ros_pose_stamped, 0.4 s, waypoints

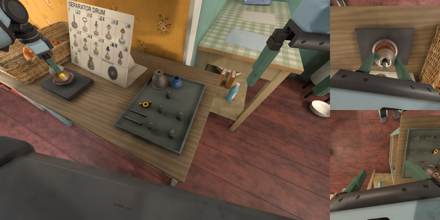R 431 -170 280, 0 0 -100, 0 100 0, 110. L 561 594 104, 1 0 -100, 46 89 1, 56. Base. Camera 204 16 442, 57 13 -81, 22 -98 0
right_pose: {position: {x: 0.4305, y: -0.1696, z: 0.2799}, orientation: {x: 0.000, y: 1.000, z: 0.000, w: 0.000}}
right_gripper: {position: 0.1100}
left_pose: {position: {x: 0.5607, y: 0.5942, z: 0.1042}, orientation: {x: 0.238, y: 0.971, z: 0.003, w: 0.002}}
left_gripper: {position: 0.0564}
base: {forward: 0.0000, left: 0.0000, turn_left: 0.000}

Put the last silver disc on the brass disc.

right_pose: {position: {x: 0.4306, y: -0.1695, z: 0.2800}, orientation: {x: 0.000, y: 1.000, z: 0.000, w: 0.000}}
left_pose: {position: {x: 0.5607, y: 0.5942, z: 0.0962}, orientation: {x: 0.238, y: 0.971, z: 0.003, w: 0.002}}
left_gripper: {position: 0.0505}
base: {forward: 0.0001, left: -0.0003, turn_left: 0.000}
